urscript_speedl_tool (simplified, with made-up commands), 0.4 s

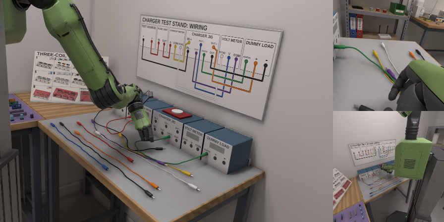R -9 495 1109, 39 92 5, 21 -4 -98, 6, tips 17 32 106, 18 63 108, 7 43 74, -10 40 66. Base. Camera 536, 3 31 95, 99 -11 0

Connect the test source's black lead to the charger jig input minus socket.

speedl(in_tool([0.003, -0.001, 0.053, -0.02, -0.03, 0.04]), a=5)
rq_move(239)
set_thumb([0.000, 0.000, 0.000])
set_index([0.000, 0.000, 0.000])
set_middle([0.000, 0.000, 0.000])
set_ring([0.000, 0.000, 0.000])
set_base([0.000, 0.000, 0.000])
